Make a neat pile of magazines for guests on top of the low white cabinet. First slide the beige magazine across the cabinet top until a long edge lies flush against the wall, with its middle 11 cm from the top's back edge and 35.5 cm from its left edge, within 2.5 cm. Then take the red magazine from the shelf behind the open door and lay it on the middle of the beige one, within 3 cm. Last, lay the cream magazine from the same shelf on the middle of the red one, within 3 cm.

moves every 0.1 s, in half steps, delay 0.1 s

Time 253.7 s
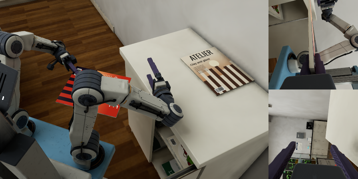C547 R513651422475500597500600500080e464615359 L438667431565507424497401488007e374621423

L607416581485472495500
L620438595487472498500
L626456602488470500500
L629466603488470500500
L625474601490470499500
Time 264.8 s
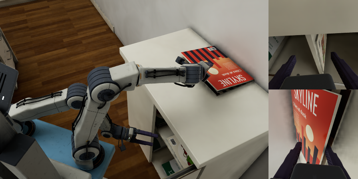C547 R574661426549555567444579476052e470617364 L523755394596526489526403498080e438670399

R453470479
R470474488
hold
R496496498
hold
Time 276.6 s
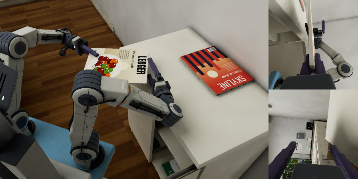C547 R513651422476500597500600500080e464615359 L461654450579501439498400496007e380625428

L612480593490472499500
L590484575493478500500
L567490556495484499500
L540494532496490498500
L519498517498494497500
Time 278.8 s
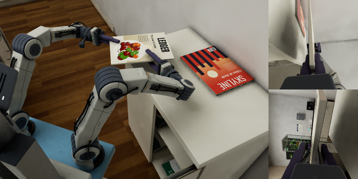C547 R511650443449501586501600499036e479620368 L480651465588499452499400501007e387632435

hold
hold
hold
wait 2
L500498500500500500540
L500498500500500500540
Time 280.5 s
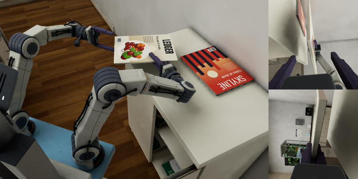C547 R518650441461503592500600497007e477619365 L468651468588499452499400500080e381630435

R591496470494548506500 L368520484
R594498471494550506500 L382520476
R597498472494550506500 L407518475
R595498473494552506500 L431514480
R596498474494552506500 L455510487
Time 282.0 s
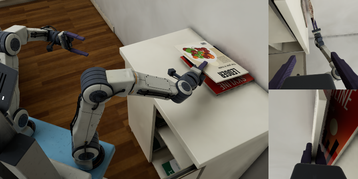C547 R576654428560520577480597490007e470617363 L439655464588499452499400500080e369624430

R519500501
hold
hold
R500496500502500496500
hold
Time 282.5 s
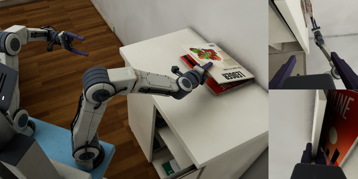C547 R579654428564522573479597490007e471617364 L439655464588499452499400500080e369624431

hold
hold
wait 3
L499502498
hold
R500496500
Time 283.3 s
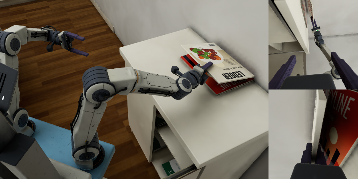C547 R579654428565521573480597490007e471617364 L439656464588499452499400500080e369624430

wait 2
R505498501
R511500503501500502500
R516506507500500504500
R518510508500498504500
R514512508
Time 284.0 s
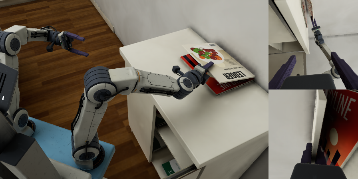C547 R581655429564523573478597490007e473618365 L439656464588499452499400500080e369624430

R509512504499500503540
R503506501501500502540
R500504500500500500533
hold
hold
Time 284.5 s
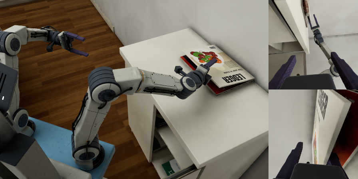C547 R582657430563523574476597489052e475618365 L439656464588499452499400500080e369624430

hold
hold
hold
R503508501495500512500
R504514502491502521500
R506514503487502529500
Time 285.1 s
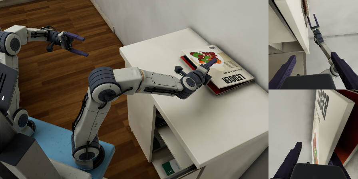C547 R583658430562528573472595487052e475619365 L439656464588499452499400500080e369624430

R505508504488502530500
R505504501486500531500
R503504501486500531500
R499504498486500531500
R494506494487502529500
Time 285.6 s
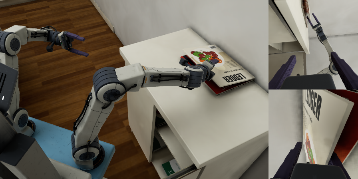C547 R583659430554548569452585478052e479620367 L439656464588499452499400500080e369624430

R482506489490502522500
R470502485
R458498480
R451498475
R445498474
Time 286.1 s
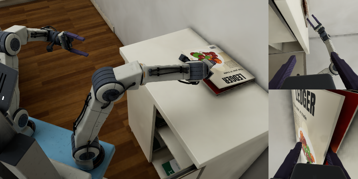C547 R577660427549556566444579475052e475619366 L439656464588499452499400500080e369624430

R441492474
R445480477500500500500
R450464478
R450448478
R446432476500500500528
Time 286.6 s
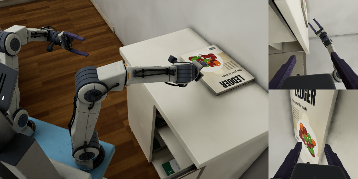C547 R566655422550556567444579475052e463615362 L439656464588499452499400500080e369624430

R437426472
R431428468
R428438468
R432450470
R446466476
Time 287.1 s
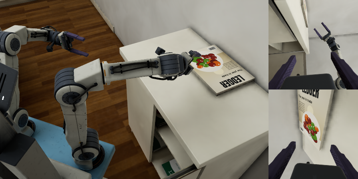C547 R552641416550555567444579476080e449613358 L439656464588499452499400500080e369624431

R460478484
R478490490
hold
hold
hold
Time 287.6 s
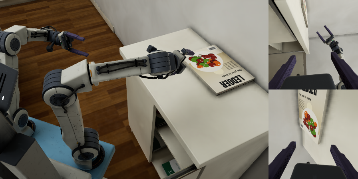C547 R547638413550556567444579475080e444613357 L439656464588499452499400500080e369624430

R500498500
hold
hold
hold
hold
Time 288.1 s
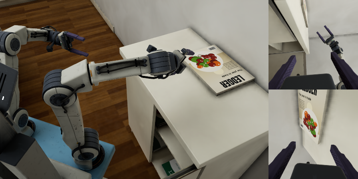C547 R547638413550556567444579475080e444613357 L439656464588499452499400500080e369624430

hold
hold
hold
hold
hold
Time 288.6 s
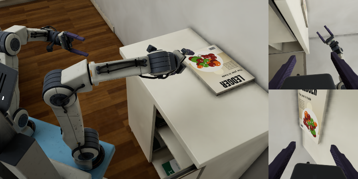C547 R547638413550556567444579475080e444613357 L439656464588499452499400500080e369624430

done
